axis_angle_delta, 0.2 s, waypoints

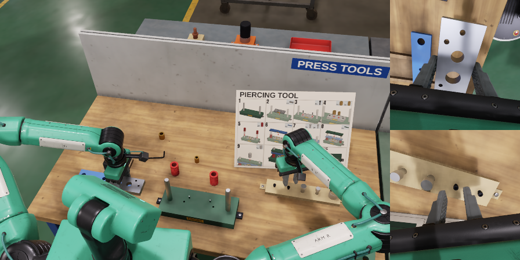R 556 -438 65, 0 -1 -100, -34 94 -1, 27. L 437 124 147, 0 1 -100, -99 12 1, 56. Base. Camera -319 -281 1231, 68 13 -72, 13 -99 -6

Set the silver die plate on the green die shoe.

right position: 0.0 0.0 0.0; rotation: 0.99 -0.15 -0.01 0.1
left position: -0.3 -4.6 2.9; rotation: -0.30 -0.95 0.02 0.3; gripper: 4.6
base: 0.0 0.0 0.0
